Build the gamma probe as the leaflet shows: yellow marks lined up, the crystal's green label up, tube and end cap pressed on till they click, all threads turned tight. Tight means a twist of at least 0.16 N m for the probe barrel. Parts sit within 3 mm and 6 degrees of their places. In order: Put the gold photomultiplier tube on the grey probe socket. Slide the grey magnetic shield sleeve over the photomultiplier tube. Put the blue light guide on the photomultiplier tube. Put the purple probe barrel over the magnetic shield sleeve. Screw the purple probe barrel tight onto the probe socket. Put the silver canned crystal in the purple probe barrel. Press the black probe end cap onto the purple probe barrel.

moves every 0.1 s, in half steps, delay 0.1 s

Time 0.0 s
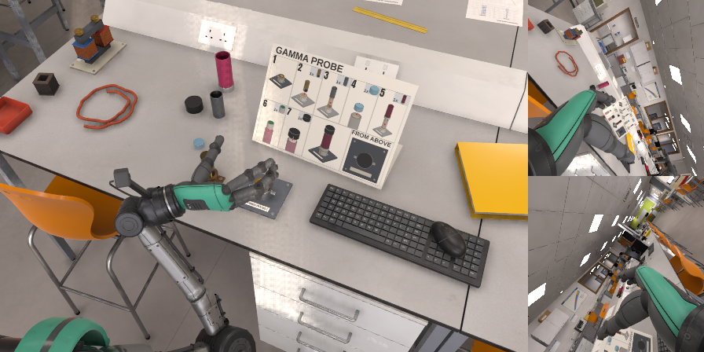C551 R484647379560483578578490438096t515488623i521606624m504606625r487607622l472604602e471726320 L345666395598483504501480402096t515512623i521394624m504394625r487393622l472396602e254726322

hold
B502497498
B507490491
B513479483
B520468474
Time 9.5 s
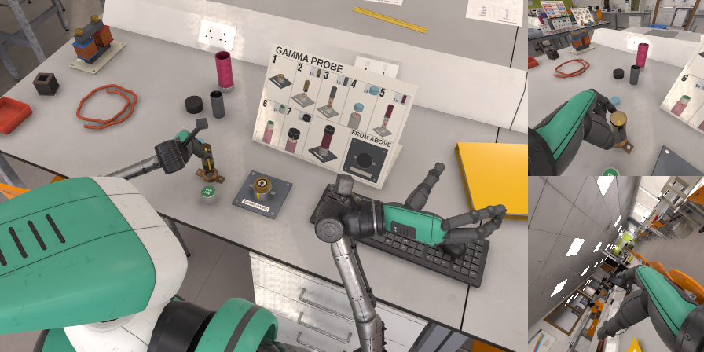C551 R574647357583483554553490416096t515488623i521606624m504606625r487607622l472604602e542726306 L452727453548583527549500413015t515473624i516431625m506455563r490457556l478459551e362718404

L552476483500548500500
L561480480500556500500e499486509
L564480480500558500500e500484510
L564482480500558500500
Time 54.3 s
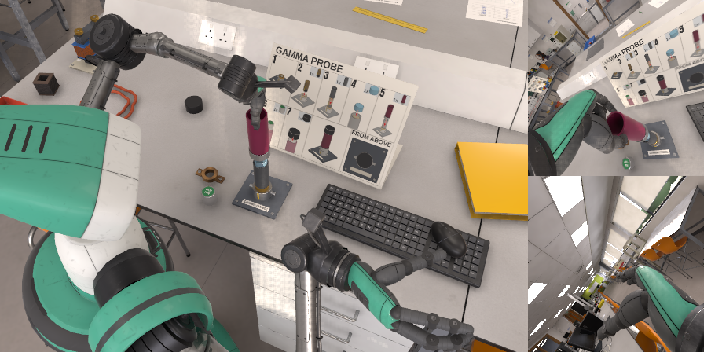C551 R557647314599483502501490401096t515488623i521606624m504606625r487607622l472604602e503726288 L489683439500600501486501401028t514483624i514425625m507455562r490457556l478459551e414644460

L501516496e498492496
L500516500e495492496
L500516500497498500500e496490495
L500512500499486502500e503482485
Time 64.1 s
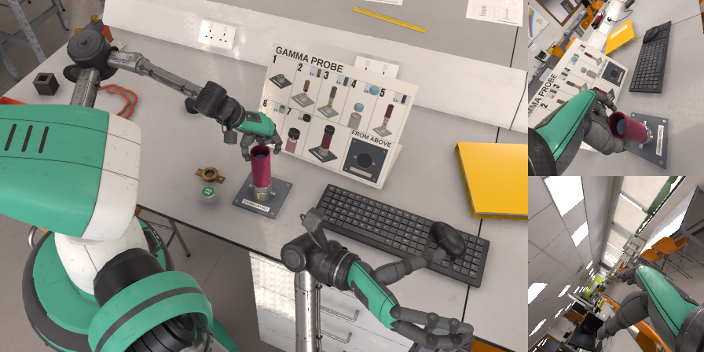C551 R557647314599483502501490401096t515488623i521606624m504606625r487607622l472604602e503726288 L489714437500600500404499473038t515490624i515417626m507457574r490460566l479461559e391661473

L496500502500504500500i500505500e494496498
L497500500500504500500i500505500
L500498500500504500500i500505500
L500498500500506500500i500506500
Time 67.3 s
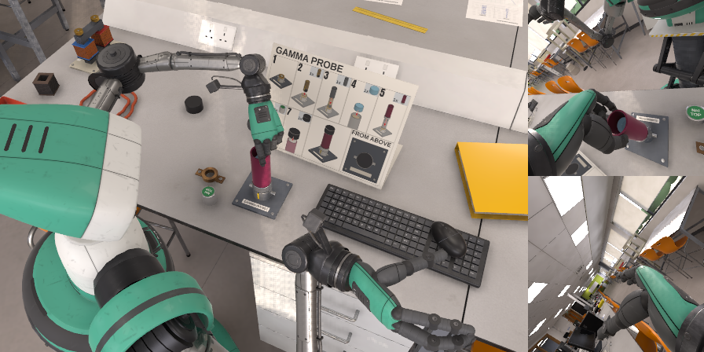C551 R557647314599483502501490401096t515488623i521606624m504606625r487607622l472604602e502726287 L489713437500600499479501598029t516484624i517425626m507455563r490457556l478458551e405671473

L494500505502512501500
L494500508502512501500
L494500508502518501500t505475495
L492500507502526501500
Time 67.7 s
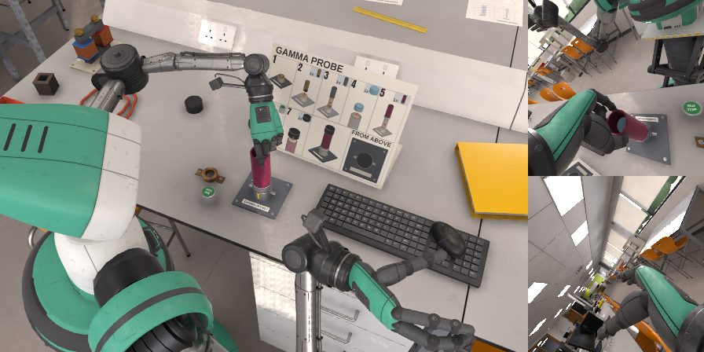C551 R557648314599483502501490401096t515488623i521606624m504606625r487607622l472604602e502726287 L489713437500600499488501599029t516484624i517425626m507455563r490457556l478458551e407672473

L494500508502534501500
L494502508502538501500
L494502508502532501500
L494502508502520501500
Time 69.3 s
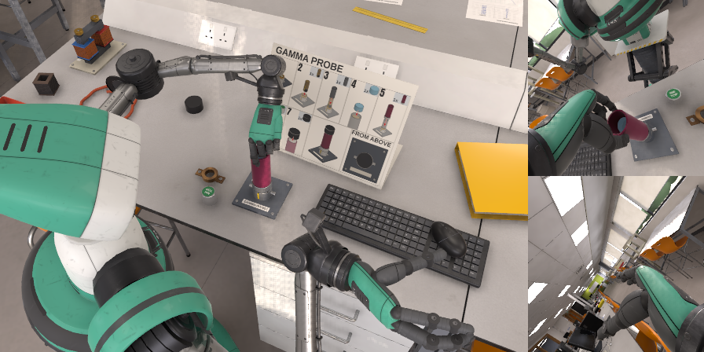C551 R557647314599483502501490401096t515488623i521606624m504606625r487607622l472604602e502726287 L489713436500600499525501597029t517484624i517426626m507455563r490457556l478458551e417673470

L493502510504500505500t502491499i500512498
Lt500501500i501500500
L496502509502498504500i501499500
L496502509502498504500t501502500i501499500
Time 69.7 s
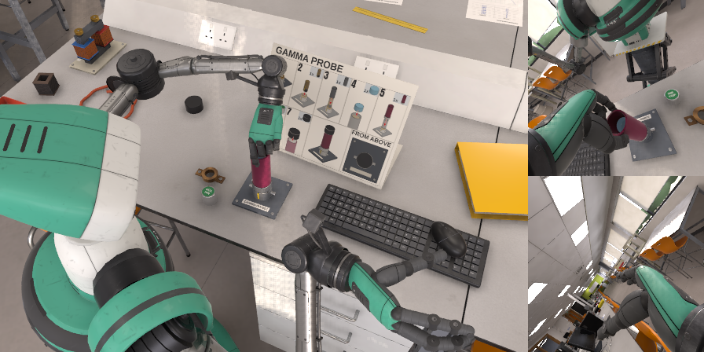C551 R557647314599483502501490401096t515488623i521606624m504606625r487607622l472604602e502726287 L488714437498600500525501597032t517485624i516422626m507455563r490457556l478458551e417673469

Lt501503500i501500500
L499500502t500505500i501499500m500500501r500500501
Lt499508500i500493500m500501505r500503503l500500503
Lt498507500i499491499m500502507r500502506l500501503
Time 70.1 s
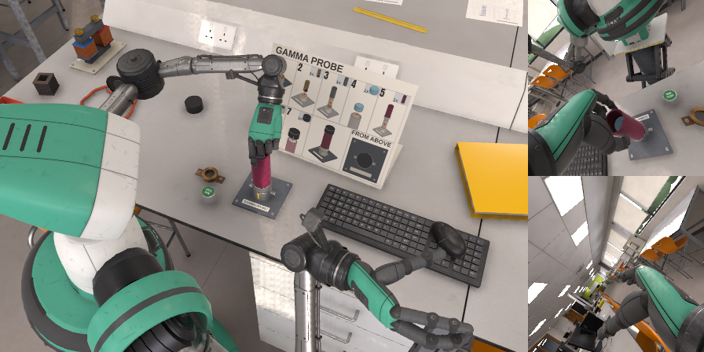C551 R557647314599483502501490401096t515488623i521606624m504606625r487607622l472604602e502726287 L488714438497600500524501597039t517490624i517417626m507455565r490458557l478458552e417673469

Lt498504500i498494499m500501507r500501504l501502506
L500498500500498497500t498497500i498502499m499500506r500500507l501502506
L502498497499494494500t499496500i499505500
L504498495499482494500t500496500m500500502
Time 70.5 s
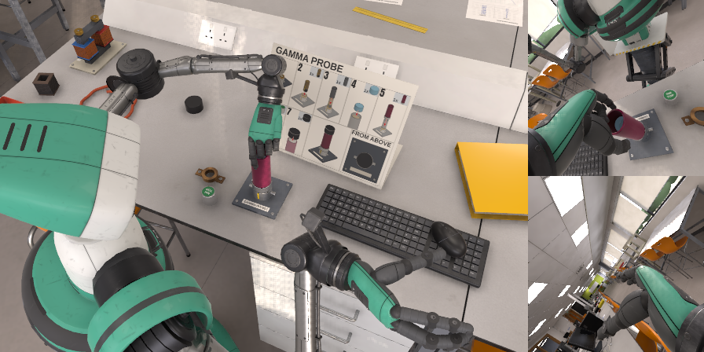C551 R557647314599483502501490401096t515488623i521606624m504606625r487607622l472604602e502726287 L488714438498600500524500597042t515492625i515414625m506456573r490460564l479461558e417673469

L502498497500468497500t501488499i501512500m500500499r500500499l500500499
L500498500501444498500t500499500i500503500m500500501r499500500l500500501e447494518
L499500502500412500500i500498500m500500501r500500501l500500501
L499498502500390500500t500505500i500495500r500500501l500500501
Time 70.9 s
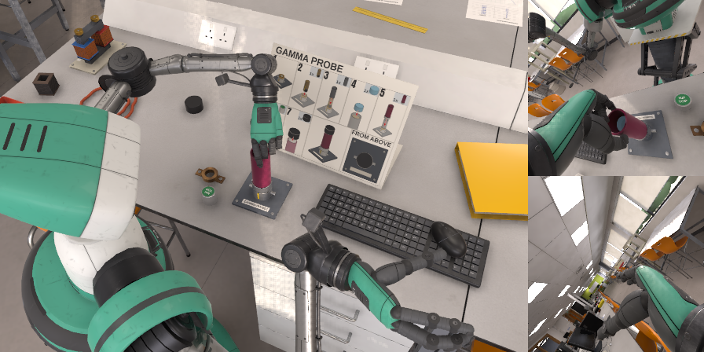C551 R557647314599483502501490401096t515488623i521606624m504606625r487607622l472604602e502726287 L489714437500600501496499600033t515486624i515420625m506456574r490460565l479461559e411673472

L497500500498380499500i500497500e400486518
L498496499498382499500i500499500
L498496499498388499500
L500498497500394497500
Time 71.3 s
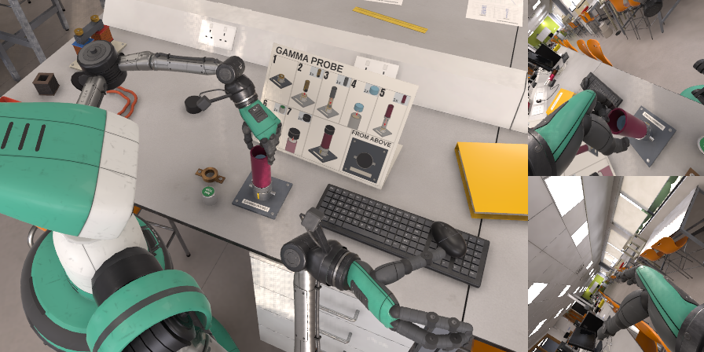C551 R556647314598483502501490401096t515488623i521606624m504606625r487607622l472604602e502726287 L488714437499600500419499559038t515489624i515416625m506456574r490460566l479461560e390669475

L501498498500398497500e469470495
L501498498500398497500
L501498498500396500500
L501500498500394500500
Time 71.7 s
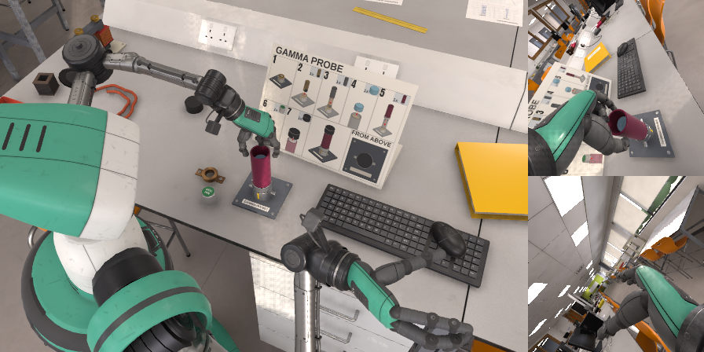C551 R556647314598483502501490401096t515488623i521606624m504606625r487607622l472604602e502726287 L488714437499600500400499492038t515490624i515416625m506456574r490460566l479461560e387664474

L501500498500388500500e567454482
L501500498500384500500
L501498498502380501500
L501500498500378503500e613460454
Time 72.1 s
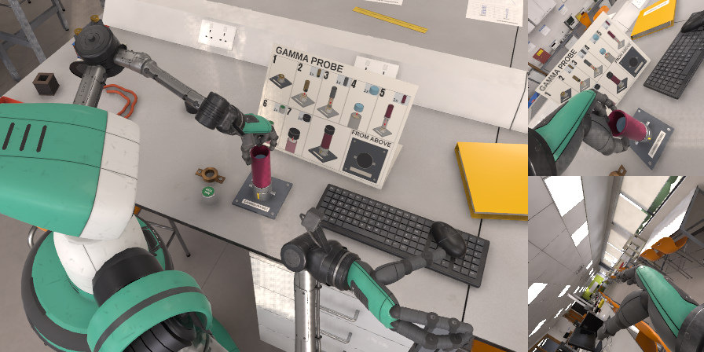C551 R556647314599483502501490401096t515488623i521606624m504606625r487607622l472604602e502726287 L488714437501600499435499424038t515490624i515416625m506456574r490460566l479461560e403656470

L501500498500378503500
L500502497500380503500e599460436
L500502497501380506500e586442419
L498498499501380506500e573430407
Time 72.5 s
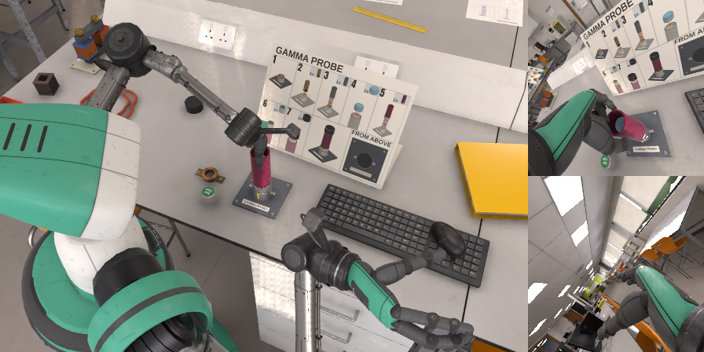C551 R557647314599483502501490401096t515488623i521606624m504606625r487607622l472604602e502726287 L489714437501600499501499400038t515490624i515416625m506456574r490460566l479461560e418651462

L498496499500406503500e549454429
L500496497500452500500
hold
L499498502
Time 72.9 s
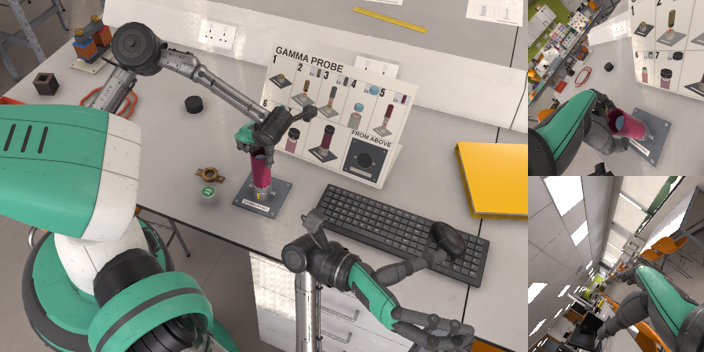C551 R557647314599483502501490401096t515488623i521606624m504606625r487607622l472604602e502726287 L489714437500600500551500414038t515490624i515416625m506456574r490460566l479461560e428642449

L499498502
L500498500502500501500
Lt500499500
L499500502t500495500i500505500
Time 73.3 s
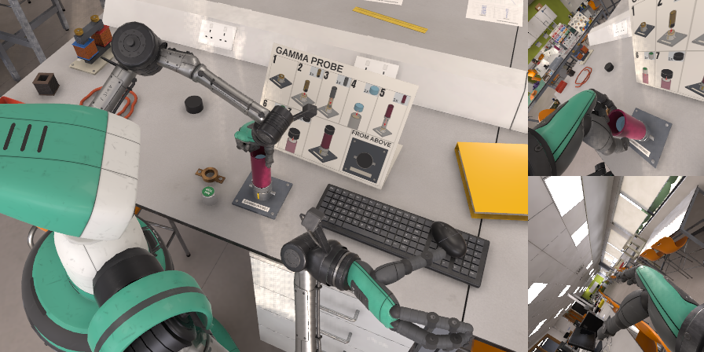C551 R557647314599483502501490401096t515488623i521606624m504606625r487607622l472604602e502726287 L489713437500600501551501414038t515489624i515416625m506456574r490460566l479461560e428642449

L499500504500502500500
L498500506498504499500t500496500i500505500
Lt500496500i500505500
L499500502500504500500t500501500i500505500
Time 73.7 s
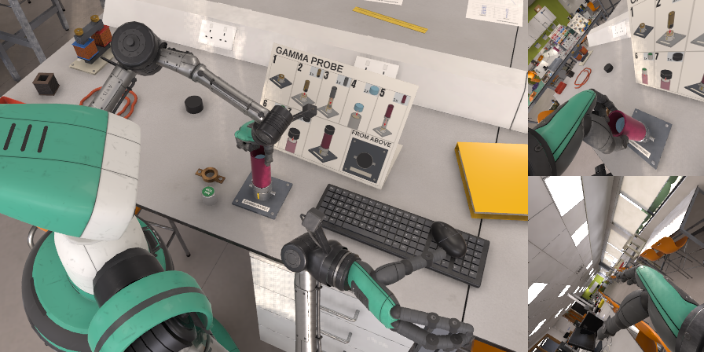C551 R557647314599483502501490401096t515488623i521606624m504606625r487607622l472604602e502726287 L488714438500600500550500413031t515486624i515422626m506456574r490460566l479461560e427642450

L500500500502506501500i500505500
L502500501500534500500t500494499i500505499l500500499
L502498501500574500500t500484498i501513498m500500497r500500498l500500497
L500498500500604500500t501476496i503521495r500500497l501500497e437488536
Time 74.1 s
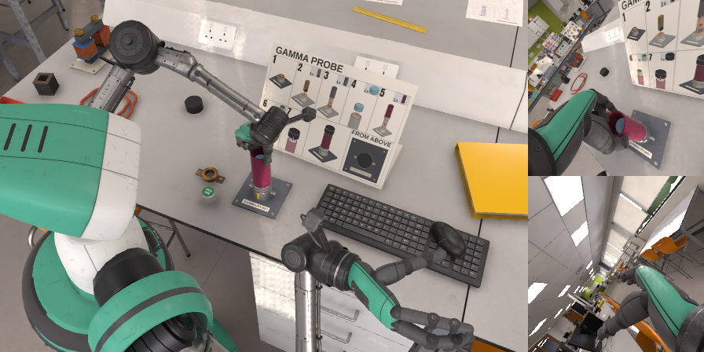C551 R557647314599483502501490401096t515488623i521606624m504606625r487607622l472604602e502726287 L489714438500600500536500407030t515486624i515424625m506456574r490460566l478461559e426641450

L500498500501612498500t501476496i503522495m500500497r500500497
L500498500501614498500t501474495i503523494m500500497r500500497l501499498e412504550
L502498501501616498500m500500497r500500497l501499498
L500498503501616498500m500500497r500500497l500500498e397534556
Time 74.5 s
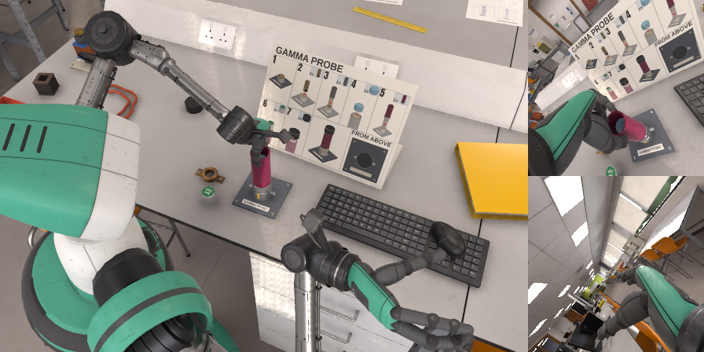C551 R557647314598483502501490401096t515488623i521606624m504606625r487607622l472604602e502726287 L489714438499600500461500408029t515485624i515426625m506456570r490460562l479460556e413641459

L500498503501614498500t501475495m500500497r500500497l500500498
L500496503501612498500
L499498504501608498500m500500497r500499497l500499498e424554533
L499498504500604497500
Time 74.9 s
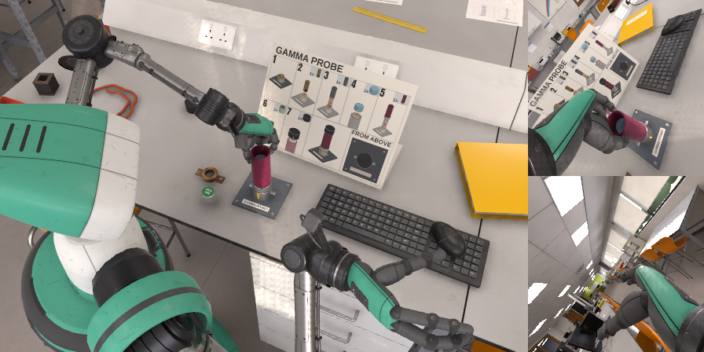C551 R556647314598483502501490401096t515488623i521606624m504606625r487607622l472604602e502726287 L489714437499600501407499462029t517485624i515426625m506456566r490460559l479460553e394649469

L501496506500600497500m500500497l500499498
L501498506498598499500m500499498r499499499
L501498506498600499500e507568520
L501498506498602499500e530580520
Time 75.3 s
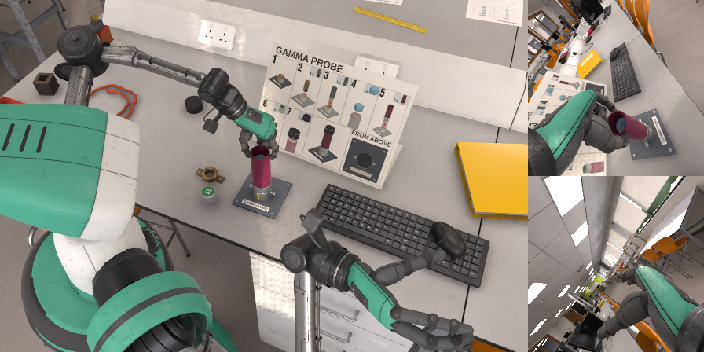C551 R556647314599483502501490401096t515488623i521606624m504606625r487607622l472604602e502726287 L489714437499600501405499530029t518485625i516426625m506456563r490459557l478459551e387658473

L500498507498606499500t497475495r500498499l500499500
L501498506498612499500
L501498506497616500500
L502500504499614502500e595512482
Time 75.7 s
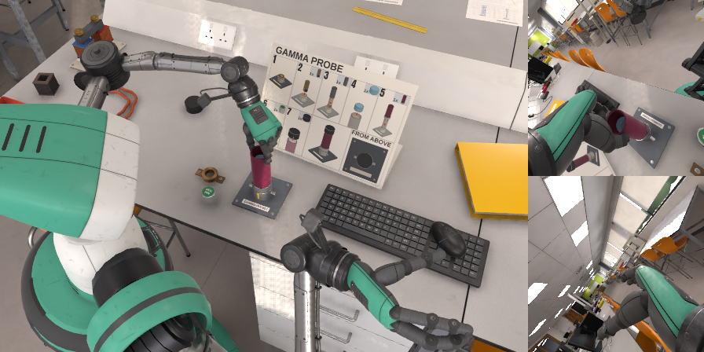C551 R556647314599483502501490401096t515488623i521606624m504606625r487607622l472604602e502726287 L488714437500600501450499587028t518483625i516424625m506455563r490457556l478458551e395670475

L502500504499592502500
L503498502499564502500
L503498502499544502500
L503498502500538500500
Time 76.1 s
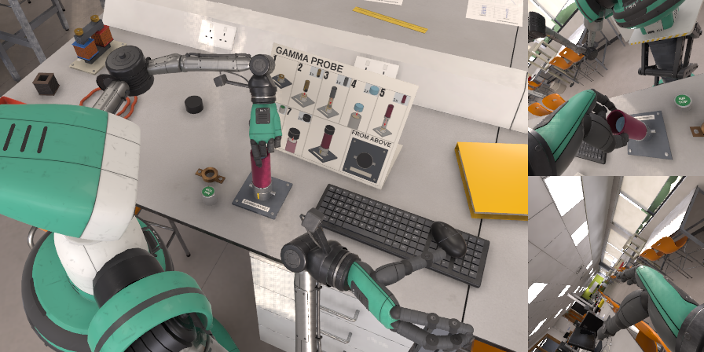C551 R556647314599483502501490401096t515488623i521606624m504606625r487607622l472604602e502726288 L488714437500600500505500600028t517482625i516423625m506455563r490457556l478458551e410672472

L503500502500538500500e533492485
L503500502499536502500t498478495
L502498501499526502500
hold
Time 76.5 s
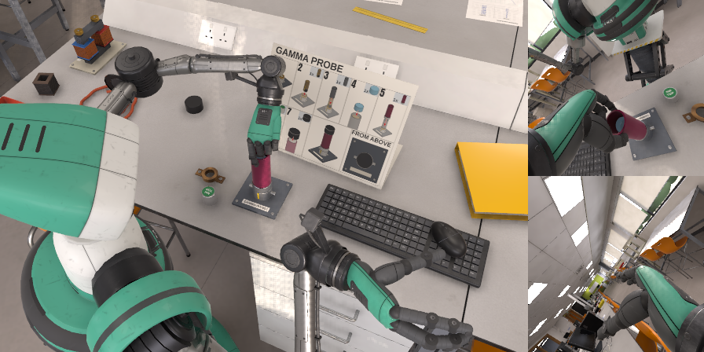C551 R556647314599483502501490401096t515488623i521606624m504606625r487607622l472604602e502726287 L488714437500600500532500595028t516482624i515423625m506455563r490457556l478458551e418672469

hold
hold
hold
L500500500500500500500
hold
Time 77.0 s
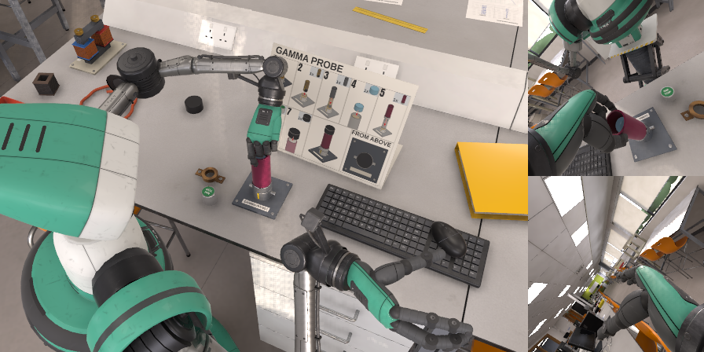C551 R556647314598483502501490401096t515488623i521606624m504606625r487607622l472604602e502726287 L488714437500600500533500594028t515482624i515423625m506455563r490457556l478458551e418672469

hold
hold
L500500500500500500500
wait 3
L503500500499498502500t500482497i502521496
L503498500500496503500t500493499i501508499
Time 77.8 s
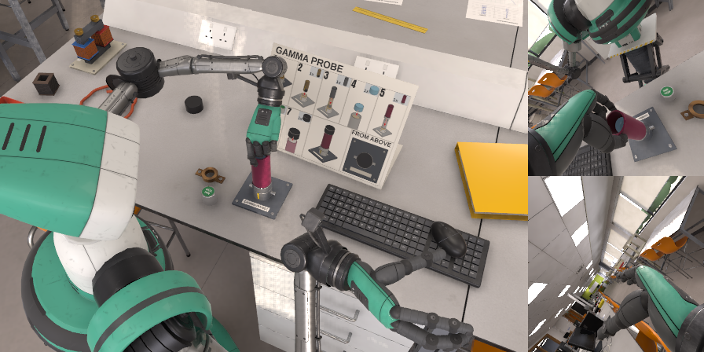C551 R556647314599483502501490401096t515488623i521606624m504606625r487607622l472604602e502726287 L488714437501600500533499594028t514482624i515423625m506455563r490457556l478458551e418672469

Lt500501500i500499500
L503498500500494500500t500501500i500499500
L503500500500484500500t500502500i500499500
L502500501500468500500t500502500i500498500
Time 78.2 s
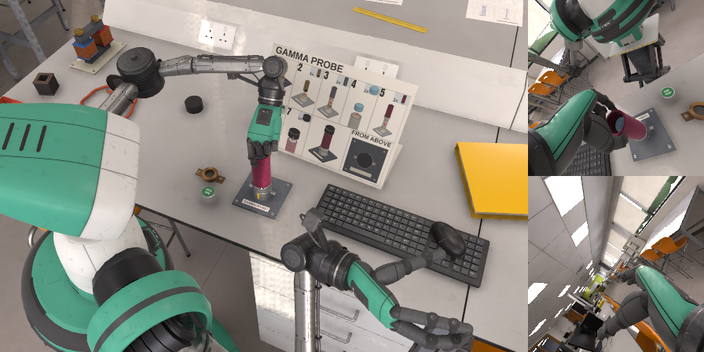C551 R557647314599483502501490401096t515488623i521606624m504606625r487607622l472604602e502726287 L488714437500600500530500595031t515484625i515421626m506455563r490457556l478458551e417672469

L499500502500436500500t500505500i500496500m500500501r500501501l500500501
L499498502498408499500t500505500i499494500m500501505r500502504l501502503e420496528
L500498500498392499500i499497500m500502507r500501503l501503504
L500498500498388499500m500501507r500501506l500501504e404484519
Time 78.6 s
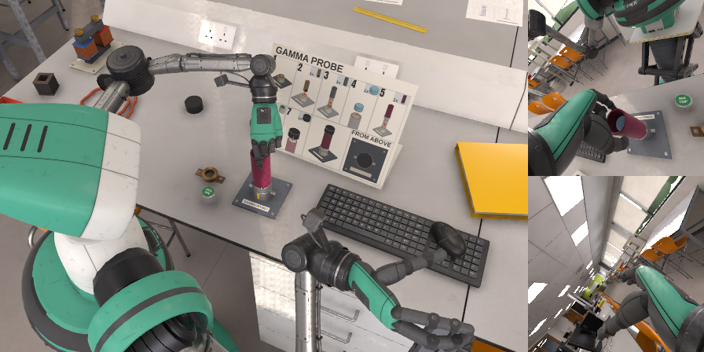C551 R557647314598483502501490401096t515488623i521606624m504606625r487607622l472604602e502726287 L488714437500600501492499600037t515489625i515417626m506456565r490458557l478458552e408672473

L501496498498386499500i500501500m500500506l500500503
L501496498498388499500l500500503
L501498498498392499500r500500502
L502498501500396497500m500500501r500500502e462468494
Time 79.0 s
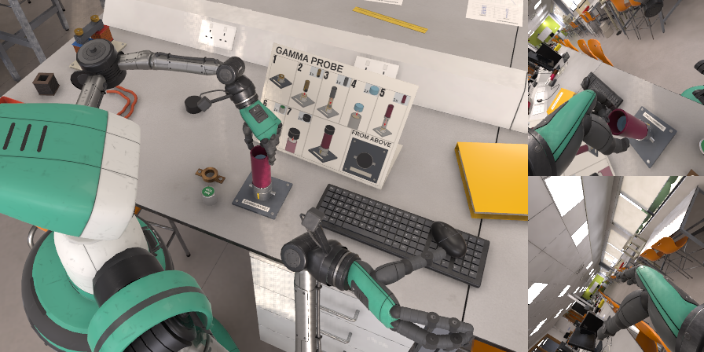C551 R556647314598483502501490401096t515488623i521606624m504606625r487607622l472604602e502726287 L489714437499600500419499559039t515490624i515416626m506457573r490459563l478460557e389668475

L502498501500398497500r500500502l501500501
L501498498501398498500
L501500498500394500500
L503500500500390500500l500501501e556456484
